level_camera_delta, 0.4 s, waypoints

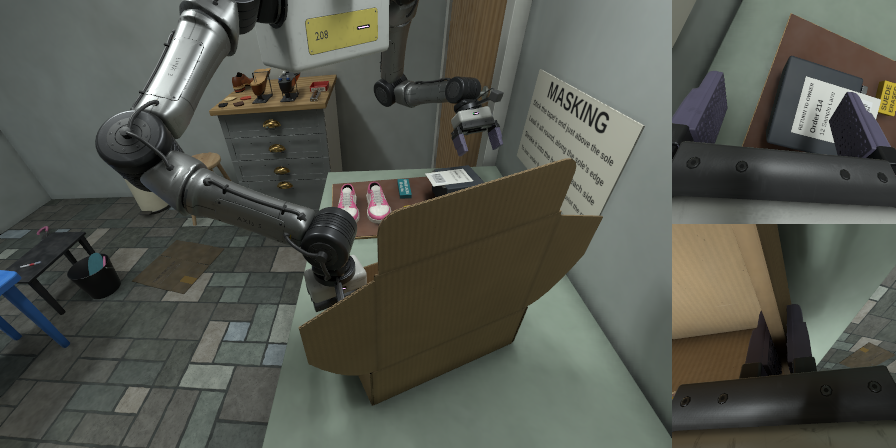R -38 479 373, 0 100 0, -94 0 -35, 9. L 366 401 844, 15 70 -70, -98 0 -21, 94. Base. Camera 564, -6 60 80, 100 9 0

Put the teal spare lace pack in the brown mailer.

R503499477500482500527 L500500500 B500500500
